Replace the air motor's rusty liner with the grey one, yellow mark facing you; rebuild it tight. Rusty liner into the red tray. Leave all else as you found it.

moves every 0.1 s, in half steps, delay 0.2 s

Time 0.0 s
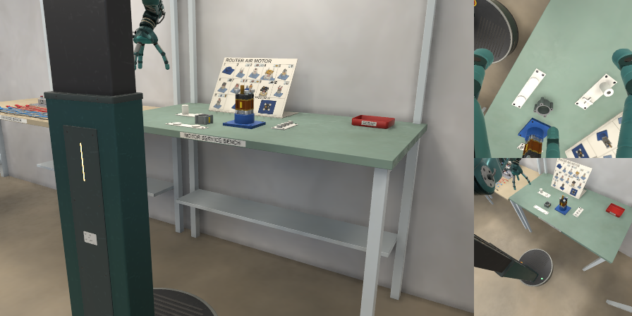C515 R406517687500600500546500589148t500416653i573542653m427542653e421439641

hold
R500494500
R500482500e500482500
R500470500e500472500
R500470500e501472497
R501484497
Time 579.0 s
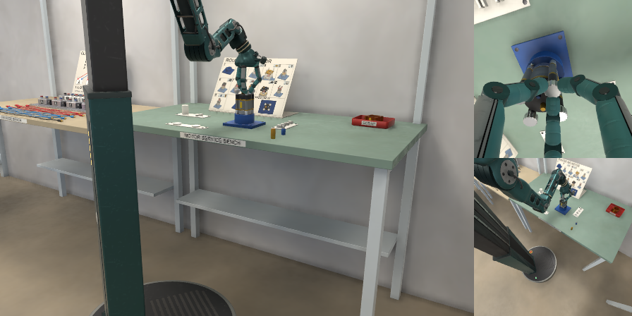C515 R510539663499600500402499479015t500484650i513508651m486508651e469497600

R503498501498578501500
R502498499500534500500
hold
R502498499500502500500
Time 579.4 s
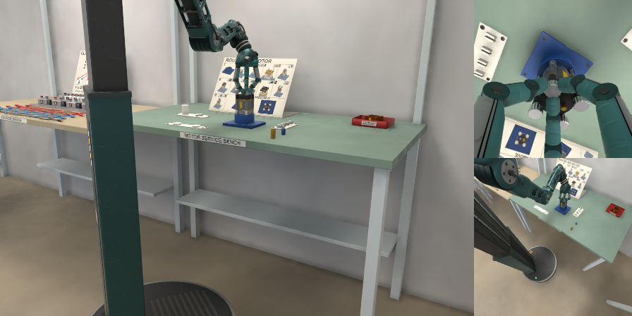C515 R510539663500600500416500554015t500484650i513508651m486508651e472489611

hold
hold
R502496499500496500500t500512494i483490489m518490489
R502494499500484500500t500504498i494497497m506496497
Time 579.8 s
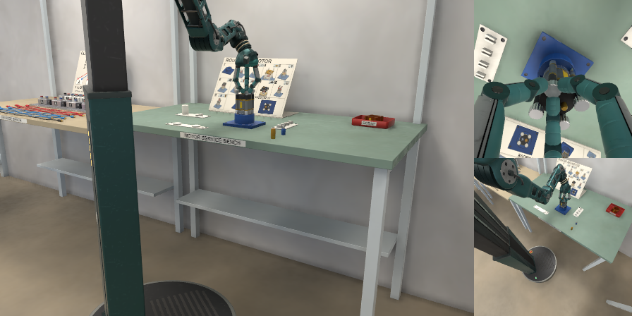C515 R510539663500600500416500555015t500484650i513508651m486508651e472489611

R500494500502444499500t500499500i501500500m499500500
R500496500502402499500t500499500
R499500498500380500500
R501502497500374500500i499499499
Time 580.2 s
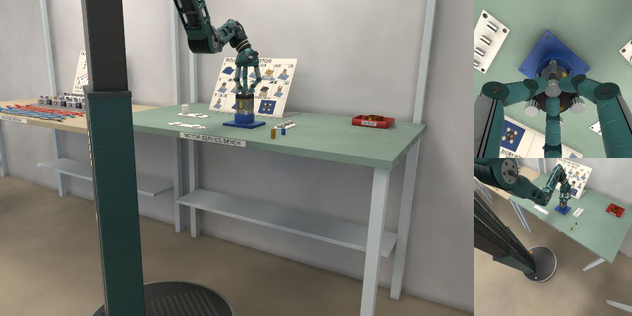C515 R510538663500600500405500531018t500482651i515509652m485509651e471491609

R499504498500374500500
R502504499502382499500t500500501i498499499m502499499
R500502500502426499500t500508497i488493494m512493494
R500500500503474501500t500515492i479488487m521488487
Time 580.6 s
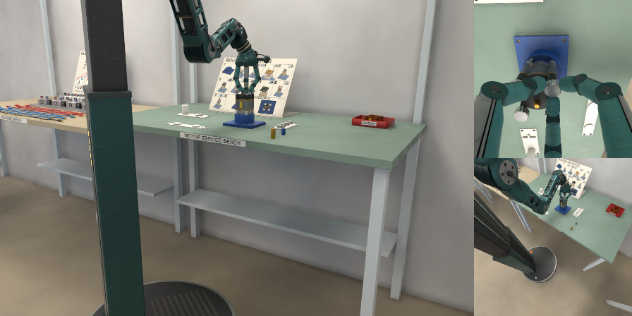C515 R510538663500600499410500456020t500482651i515509651m484509651e469499597

R500500500501502502500t500517491i477487485m524486485
R500500500501516502500m523487485
R499500498500554500500t500515492
R499500498500596500500
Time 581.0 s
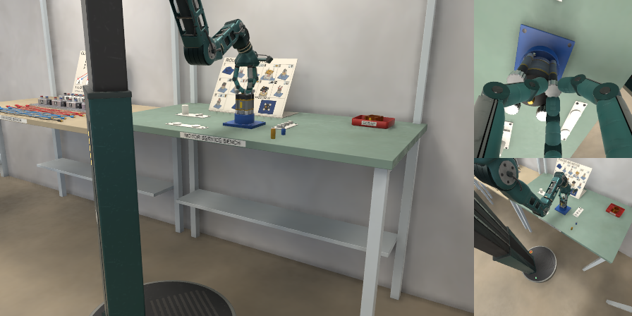C515 R510539663500600500428500430015t500484650i514508650m486508651e470500594

R500500500500620500500
R501500502500628500500
R501500502500630500500
R503500503497620499500t500519490i482489488m521487486
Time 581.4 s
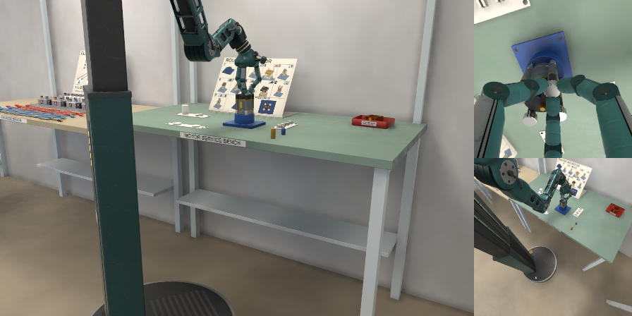C515 R510539662500600500401500490015t500483651i512507650m486508651e469498599

R504498501497580499500
hold
Ri484490489m520487486
Ri484490489m519487486
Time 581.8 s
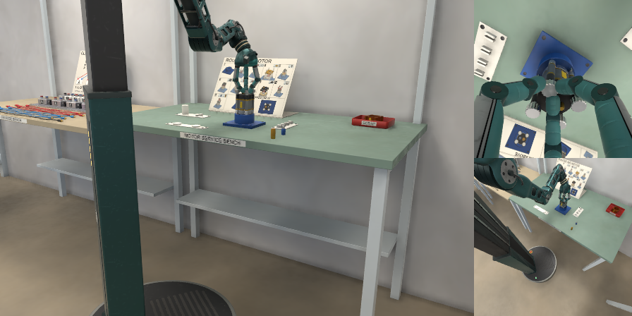C515 R510539663501600500415500552014t500481652i511506649m487507650e472490611

Rt500519490i485490490m518487488
Rt500510496i492495496m509494495
R504496501t500499500i499500500m500500501
Ri501500500m499500500
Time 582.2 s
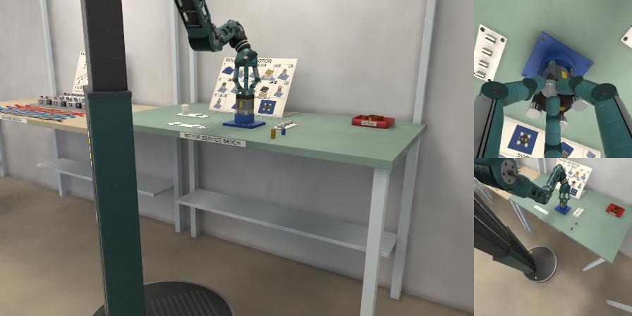C515 R510539663501600500416501555014t500481652i511506649m487507650e472489611

R504496501t500499499m500500499
R504492499501494502500
R502486499501482502500t500501500
R499480504501460502500
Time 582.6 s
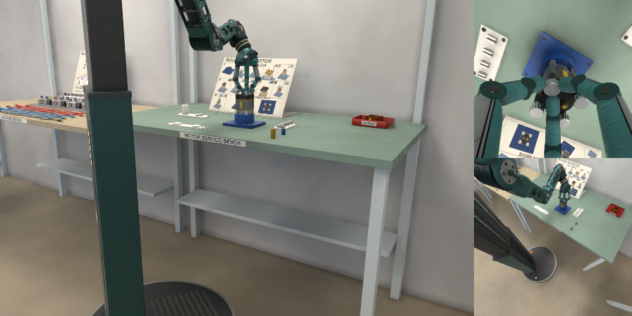C515 R510538663501600500417501555020t500479651i514508651m485509651e472489611

R497474509500436500500i499499499m499500500
R494476525500414500500t500499500i504502501m497502501
R490488546500402500500t500498501i505503502m496502502
R488498559500396500500i505503503
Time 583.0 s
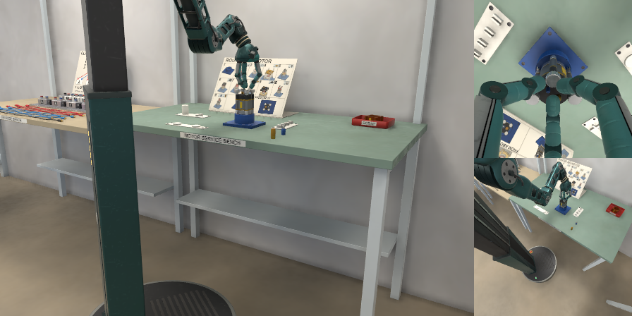C515 R510534664500600500405500532017t500480651i512507650m486508650e471491609

R487500563502396499500m498501501
R492510551502400499500i502501501
R496524533503408501500
R498530513503426501500
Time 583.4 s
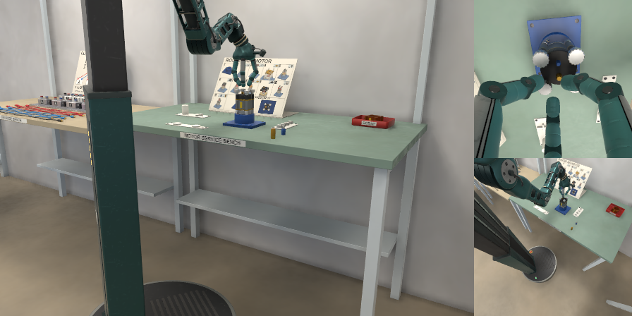C515 R508533676500600499411500454025t500478652i518510652m482510652e470492608

R499524504503450501500i499500500
R499518498503476501500t500505500i496497500m504498500
hold
R498504501500504500500t500505500i495497500m504498500
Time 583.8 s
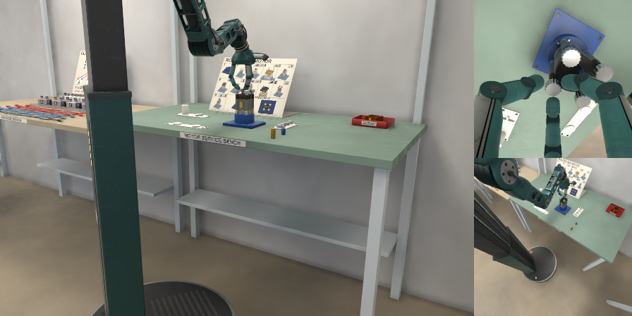C515 R507538679500600500441500419025t500479652i518510653m482510652e472493605

R500502500500508500500t500503499i495497498m504497498
R500502500500536500500t500508495i489493493m512493493
R500502500500578500500t500514492i482490488m518490489
R499500503500610500500m518490489
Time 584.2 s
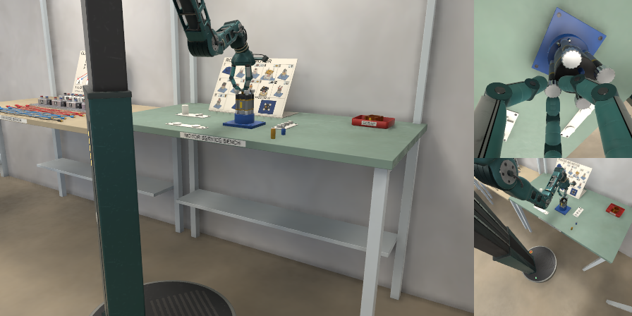C515 R507538678500600500438500421018t500483653i514508653m484509652e472494605

R499498503500620500500i484491490m517490490
R499498503500622500500t500515492i482490488m519489488
R501498502500624500500t500517491i479488486m521487486
R501498502499612498500t500519490i477487484m524486484
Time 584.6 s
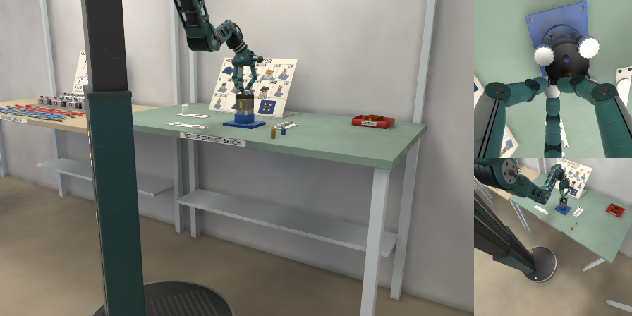C515 R507539678499600500401500484015t500484651i513507651m485508651e470489611

R501498502497596499500
R501498502498584501500
R503498501501564502500
R502498499500536500500
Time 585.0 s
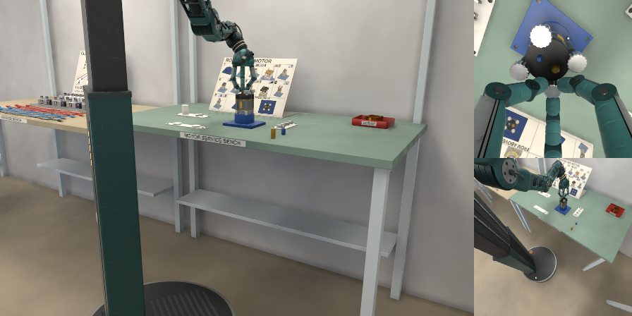C515 R507539679501600500413500548015t500484651i513507651m486508651e472476624

hold
hold
hold
R502498499501496502500t500510495i488493493m512493493
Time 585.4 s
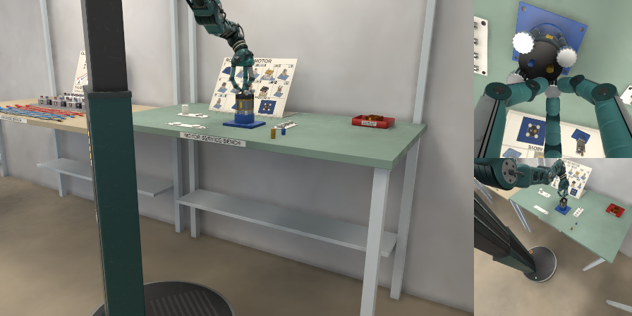C515 R507539679501600500430501571015t500484651i513507651m486508651e475467630

R502498499501484502500t500501500i499500500m501500500
R501496502500456500500t500499500i501500500m499500500
R501496502500428500500t500498500m499501500
R500496500500406500500t500498499i500500499m499501499
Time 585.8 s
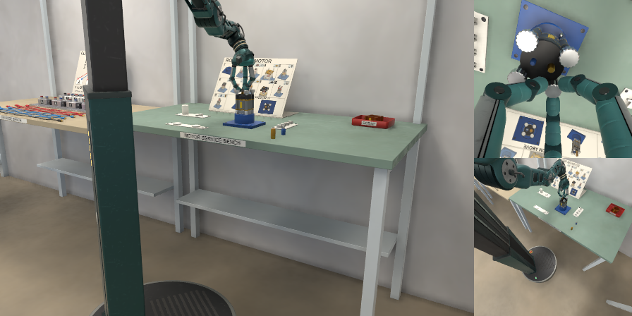C515 R507539679500600500424500565017t500484652i515509652m485509652e475469629

R499498498500392500500i500500499
R499500498500382500500
R501500497500380500500
R501500497500380500500i499500499
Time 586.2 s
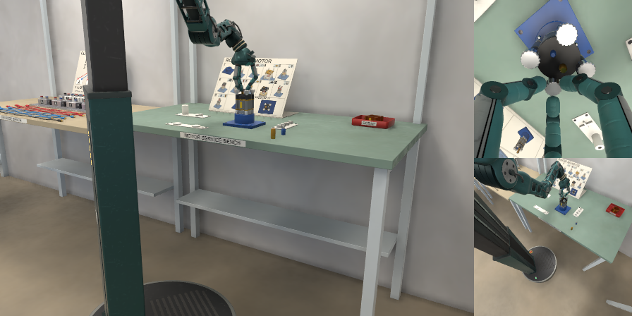C515 R507538679500600500400500503021t500481651i516509652m484509651e470483618

R501502497502380499500
R502504499502402499500t500502502i498499501m501499502
R502504499502448499500
R500502500501488502500t500503501i498499501m502499501
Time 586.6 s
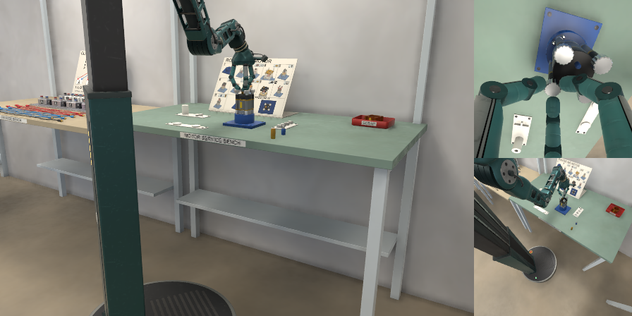C515 R507538679500600500431500427021t500481651i516509651m483510651e471493607

R500502500501506502500t500502499i497498499m503498499
R500502500500528500500t500509495i489493493m512493493
R497502499498570501500t500515491i481489487m520489487
R497502499498604501500t500518490i478487485m523487485
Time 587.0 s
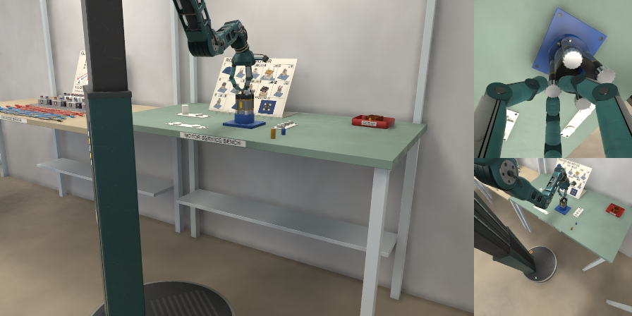C515 R508538679500600500440500420019t500483653i515509653m484509653e472494605

R498500501500620500500t500519489i477487484m524486484
R499498503499624498500i478488485
R501498502499624498500
R501498502499616498500
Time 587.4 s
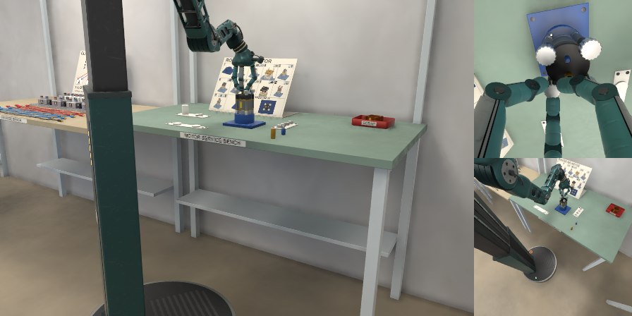C515 R507539678499600500405499469015t500484652i512507651m486508651e470490611

R501498502499602498500
R503498501498588501500
R503498501498572501500
R502498499500542500500
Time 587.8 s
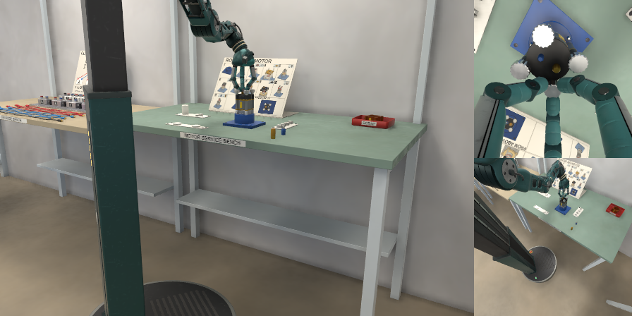C515 R507539679500600501411500545015t500484651i513507651m486508651e472477623

hold
hold
R504496501t500517491i482489488m520488487
R504494501t500507497i492495496m509495496
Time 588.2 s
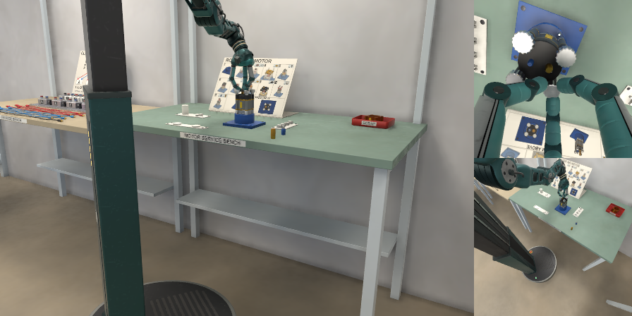C515 R507539679501600500429500571015t500483651i512507650m486508651e475468629

Rt500499500i501500500m500500501
R502494499m499501500
R502490499500494500500t500499499i501500499m499501499
R502488499498480501500i500500499m499501499
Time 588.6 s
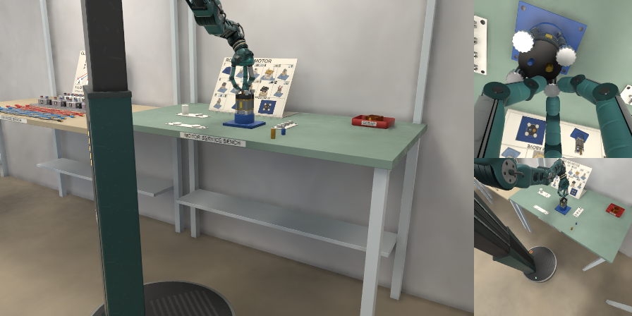C515 R507538679500600500430500571019t500482652i515508651m485509652e475467629

R500480500500458500500t500499500
R501474497500440500500
R511478490500422500500t500499501i502501501m499501501
R521488482500410500500t500498501i503502502m498501501
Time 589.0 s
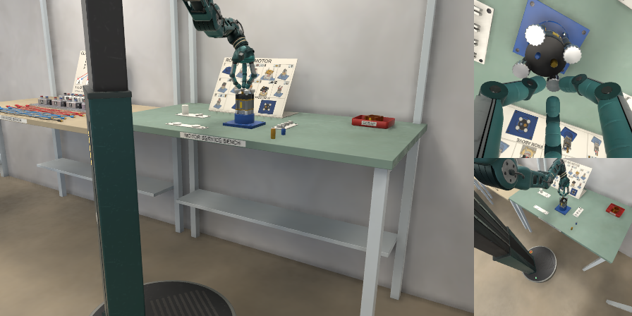C515 R507535679500600500417500556020t500481651i515509651m483510651e474472627

R532496475500406500500
R535500473500404500500i502501501
R534504476500404500500t500499500
R529512480500406500500
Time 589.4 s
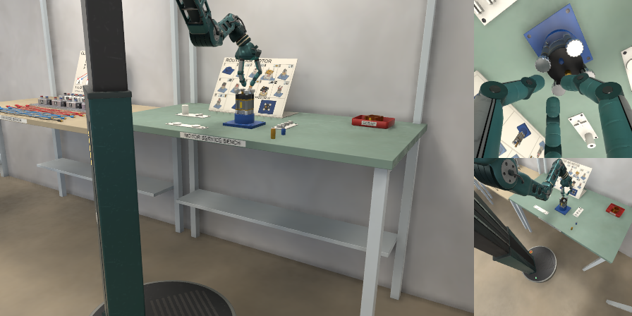C515 R512532675500600500400500497025t500479652i518510652m482510652e472485615

R517520488502416499500
R507526496502428499500
R502524499500448500500
R500516500500466500500t500503500i497499500m502499500
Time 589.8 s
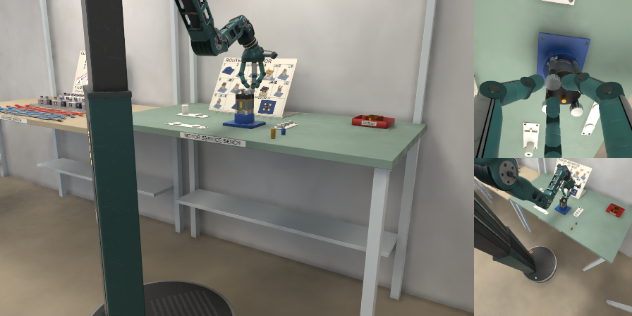C515 R517535672500600500417500444026t500478652i518510653m482511652e474493605

R500510500t500505500i496497500m504498500
R499504498500500500500t500505500i495497500
R500502500500508500500t500505500m504498500
R500500500500516500500t500505497i493496496m507496496
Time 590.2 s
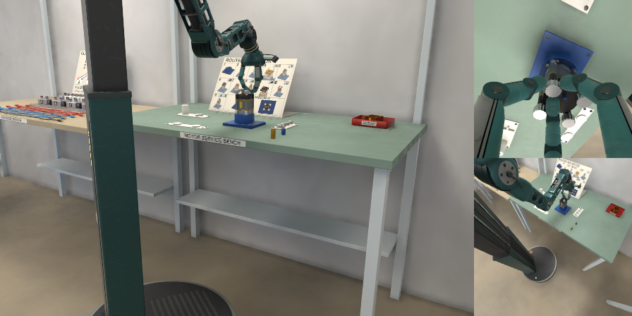C515 R517538672500600500435500424020t500482652i516509653m484509652e475495602

R499502498500554500500t500512493i483490489m517490490
R499502498500596500500t500519489i475486482m524486483
R500500500500620500500t500519489m524486483
R498498501499626498500
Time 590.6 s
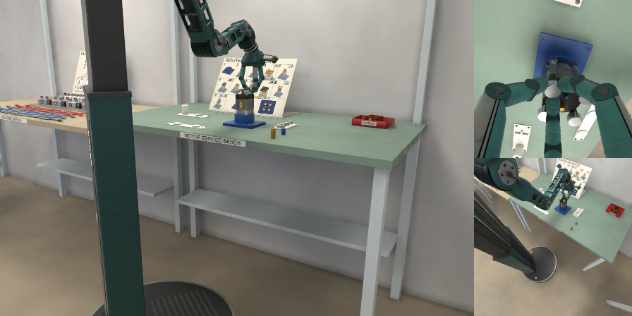C515 R517539672499600500418500443015t500484651i513508652m486508652e474494603

R499498503499628498500
R501498502500624500500
R501498502500612500500
R501498502498598501500
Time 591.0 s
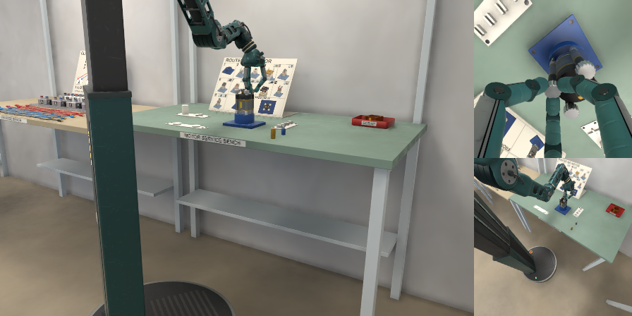C515 R517539672500600500404500527015t500484651i513508651m486508651e475486614

R503498501498582501500
R502496499500550500500
hold
hold
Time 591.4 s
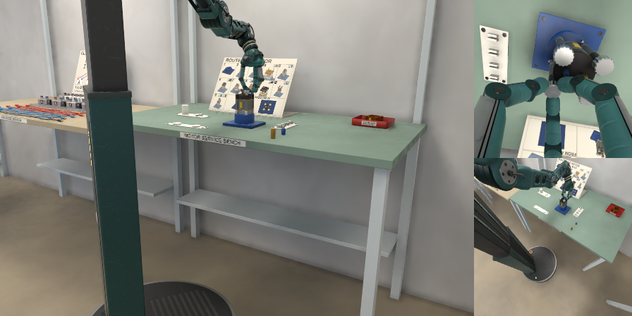C515 R517539672500600499439501579015t500485651i513508651m486508651e480470626

Rt500517491i477487485m522487485
R503494501501496502500t500508496i489493494m511493494
R503494501500486500500t500499500i499500500m501500500
R501494502502454499500i501500500m499500500
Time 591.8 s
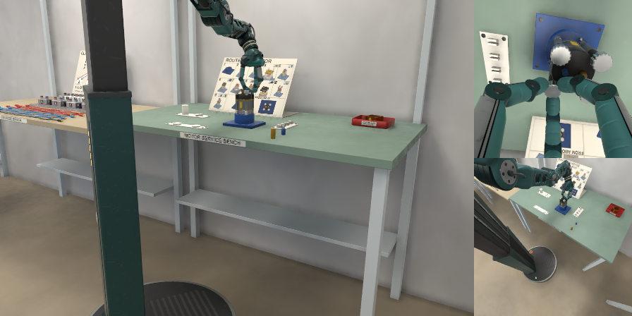C515 R517539672500600500441500581015t500484651i513508651m486508651e481468627

R500496500502422499500t500499500i500500499m499501500
R499498498500398500500t500499500i500500499m498501500
R499500498500384500500i500500499
R499502498500376500500
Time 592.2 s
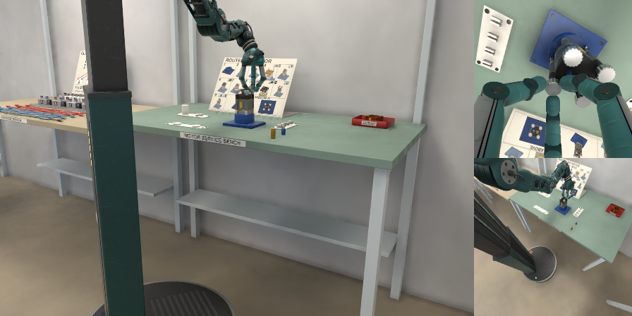C515 R517538672500600500420500560020t500482652i516509653m485509652e478476622

R499506498500374500500
R501506497500374500500
R501504497502374499500
R501500497502402499500t500499501i497498501m503498501
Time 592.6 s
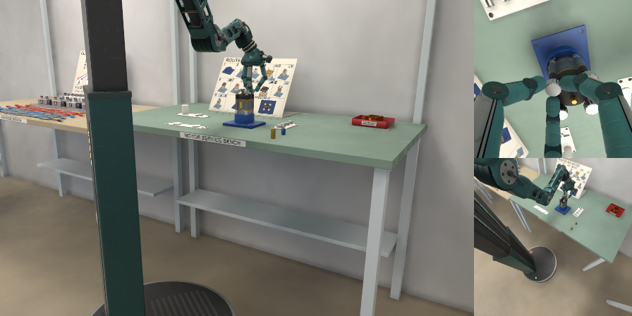C515 R517538672500600499405499469021t500481652i516509652m484510652e474490609

hold
R500502500500492500500i497498500m499501500
R500502500501506502500t500507497i492495495m509495495
R500502500501532502500t500515492i482490488m519489488
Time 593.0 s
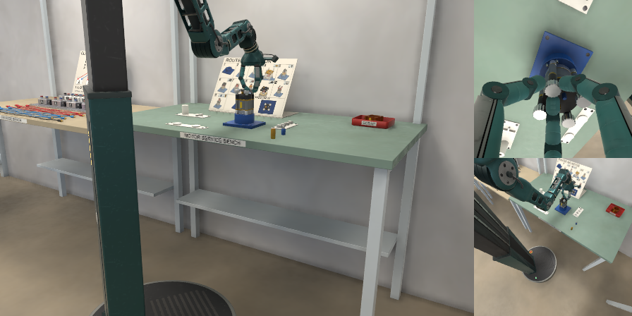C515 R517538672500600500435500424020t500480653i515509653m484509653e475495602

R500500500501578502500t500520489i475486482m526485482
R498500501500612500500t500515492i480488486m521488486
R499498503499626498500t500517491i478488485m523487484
R499498503499628498500t500518491i477487485m524486484
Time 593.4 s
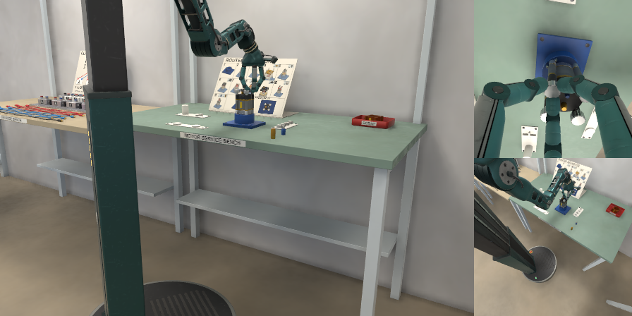C515 R517539672499600500412499452015t500484651i513507651m486508651e474494604

R501498502498628501500
R501498502498620501500
R505498503497606499500t500520489i480489486
R504498501500594500500
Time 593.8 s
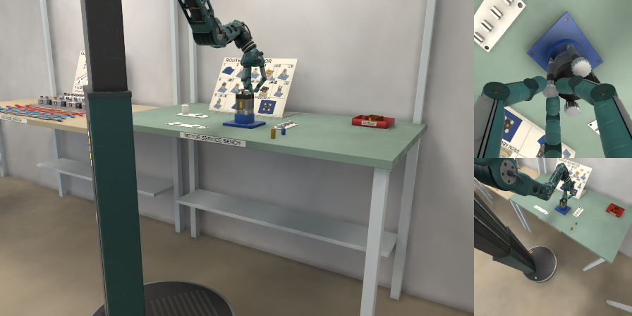C515 R516539672500600501407499536015t500483652i512507651m486508651e475484615

R504498499500570500500
R505498496498536501500m521487486
hold
R501498497i478487485
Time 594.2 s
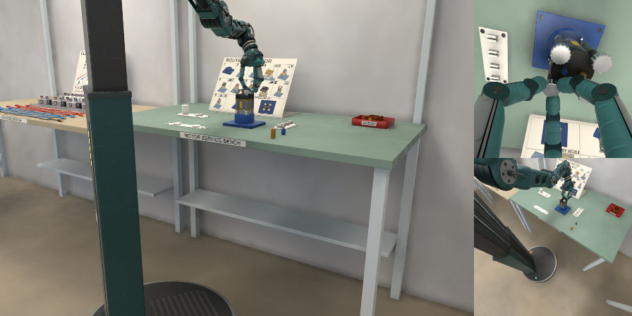C515 R517539673501600500440500580015t500482652i512507651m487507651e480470626

Rt500519490i479487486m520488486
Rt500509496i489493494m510494494
R501496497t500499500i500500501m501500500
R501494497i501500500m499500500
Rt500498500i501501500m499500500
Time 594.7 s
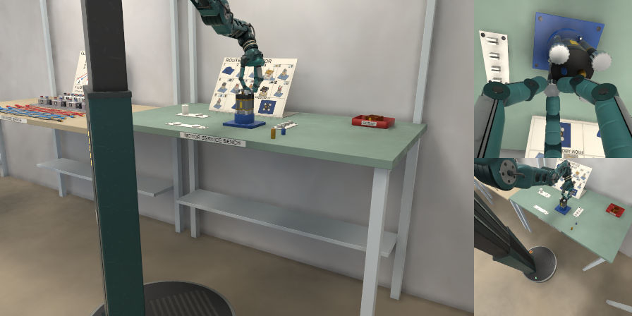C515 R517539672500600500441500581015t500482652i513507651m487508651e481467627

R502494499500494500500t500498500i500500499m500500499
R500490500500484500500t500499500m500500499
R497480499500464500500i499499498
R496472499501440502500
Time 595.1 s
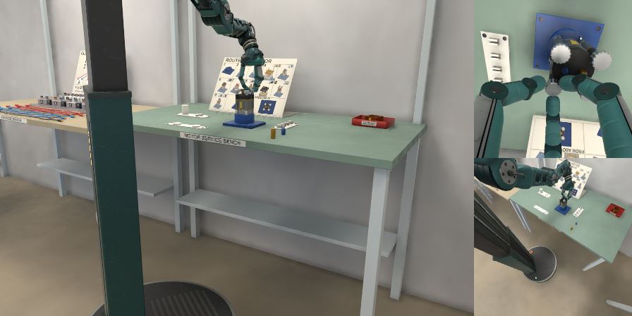C515 R517538672500600500441501581021t500480652i516509652m485509652e481468627

R484476495501420502500i502501500m498501501
R466488492500406500500t500499500i503502501m497502501
R452498489499400498500
R448500490500398500500t500499501i502501501
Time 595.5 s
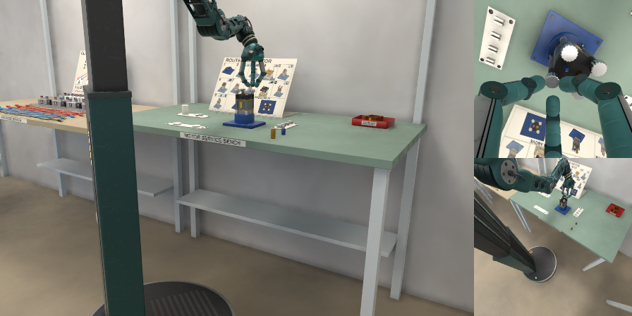C515 R516533672499600500415499553021t500480652i515509651m484509651e477479620

R448500490500398500500t500499501
R450502489500398500500
R463512491500404500500
R484526495500412500500
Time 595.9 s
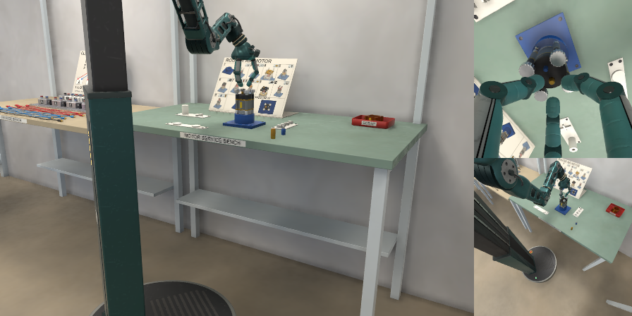C515 R506532670500600500401500485025t500479653i518510652m482510652e468493607

R497530499501430502500
R502524499503454501500t500501500
R500514500502478499500t500506500i497498501m503498501
R500508500500496500500
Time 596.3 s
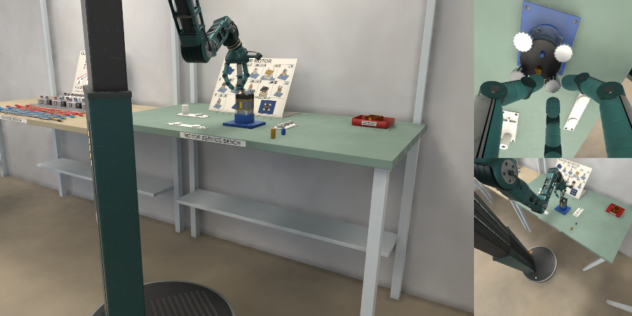C515 R501536669500600500428500430026t500478653i518510652m482511652e467499598

R497506499498504501500t500505500i496498500m504498500
R500502500500508500500t500502499i498499499m502499499
R499500498500536500500t500509495i490494494m510494494
R499500498501582502500t500514492i483490489m517490489
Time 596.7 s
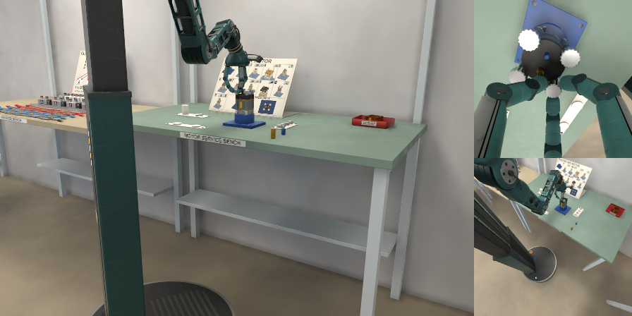C515 R501538669500600500434500424019t500483653i516509653m484509653e467499597

R500500500500614500500t500515492i482490489m518490489
R500498500500626500500t500517491i481489488m520488488
R498498501500628500500t500518490i479488486m522487486
R500498500500628500500t500520489i476486484m524486484
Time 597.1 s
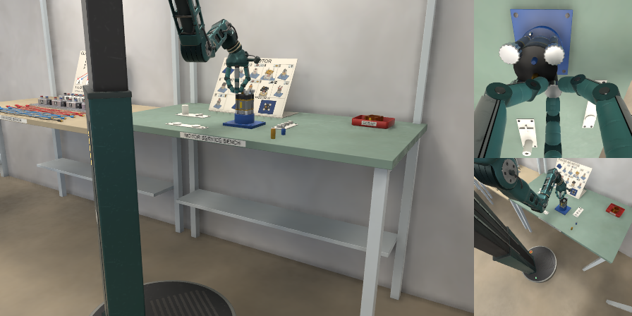C515 R501539669499600500407500463016t500485652i514508651m485508652e466497601

R500498500497596499500
R500498500497548499500
Ri477486484
R500498500500504500500
